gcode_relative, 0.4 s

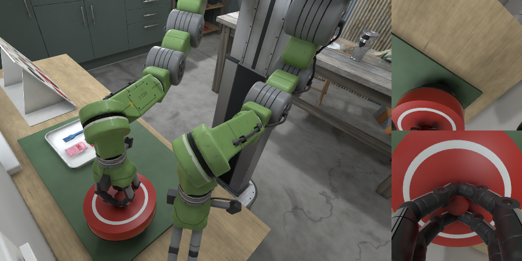R 593 81 133, 0 0 -100, -57 82 0, 0, tips 20 -3 146, 18 8 146, -18 6 145, -18 -6 145. L 537 270 170, 0 0 -100, 81 59 0, 126, tips 18 101 127, 18 -102 129, -18 -103 129, -18 102 129. Base. Camera 732 413 691, -57 -47 -68, -70 70 11

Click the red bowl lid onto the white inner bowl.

T1 G91 G1 X-2.0 Y-2.6 Z-14.6
T1 M100 (thumb) 0.0 -8.7 2.5
T1 M100 (index) 0.0 9.5 3.5
T1 M100 (middle) 0.0 9.3 2.5
T1 M100 (ring) 0.0 -8.4 3.4
